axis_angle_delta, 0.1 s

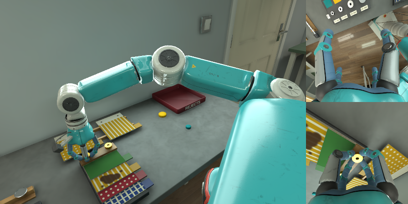R 556 -11 51, 1 1 -100, 79 -61 0, 20, tips 0 -15 122, 17 0 123, 0 18 123, -16 0 123. L 428 358 320, 0 0 -100, 0 -100 0, 126, tips 0 73 123, 73 0 123, 0 -73 123, -73 0 123. Base. Camera 118 292 519, 43 -75 -50, -88 -48 -4

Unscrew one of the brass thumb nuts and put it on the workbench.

right position: 0.0 0.1 -0.2; rotation: -0.02 -0.01 1.00 27.0; gripper: 0.5; thumb: 0.0 1.4 -0.8; index: -2.2 0.0 -1.3; middle: 0.0 -2.3 -1.3; ring: 2.1 0.0 -1.2
left position: 0.1 0.0 0.0
base: 0.0 0.0 0.0
